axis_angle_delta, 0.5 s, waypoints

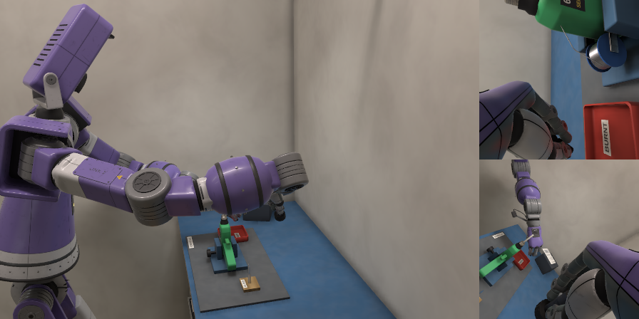R 562 -287 315, 28 32 -91, -9 95 31, 5, tips 16 36 125, 24 56 125, 7 56 126, -10 43 57. L 556 178 91, 50 46 -74, -68 73 -1, 0, tips 16 -39 125, 24 -53 125, 6 -55 126, -10 -42 59. Base. Camera 208 -1286 771, 24 93 -29, 96 -26 -4

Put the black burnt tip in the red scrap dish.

right position: 0.0 0.0 0.0; gripper: 0.0; thumb: -0.1 0.8 -0.2; index: -0.1 -0.2 -0.1; middle: -0.1 -0.5 -0.2; ring: 0.0 0.0 0.0
left position: 0.3 0.5 -1.2; rotation: 0.63 -0.51 -0.59 2.7; thumb: 0.0 -0.6 -0.2; index: -0.1 0.3 -0.1; middle: 0.0 0.4 -0.1; ring: 0.0 0.1 0.1
